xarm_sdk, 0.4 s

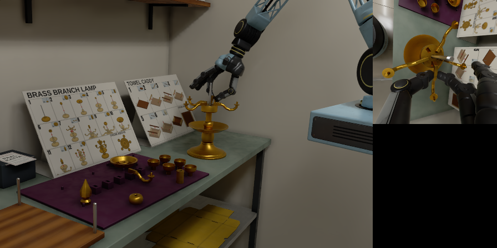R 710 -46 234, 26 30 -92, 90 26 34, 3, tips 0 -13 175, 30 95 177, 0 13 177, -30 94 176. Camera -275 1194 476, 66 -72 -23, -73 -68 5
arm.set_servo_cartesian([709.8, -46.4, 233.7, 159.6, -11.9, 110.1])
arm.set_gripper_position(15)
arm.move_thumb(0.0, -13.3, 174.6)
arm.move_index(30.3, 94.7, 176.6)
arm.move_middle(0.0, 12.6, 177.3)
arm.move_ring(-30.3, 94.0, 176.1)

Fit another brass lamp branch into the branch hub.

arm.set_servo_cartesian([707.7, -49.2, 231.8, 160.1, -11.6, 110.0])
arm.set_gripper_position(0)
arm.move_thumb(0.0, 5.6, 164.6)
arm.move_index(30.3, 95.1, 176.0)
arm.move_middle(0.0, -17.7, 160.9)
arm.move_ring(-30.3, 94.0, 176.5)
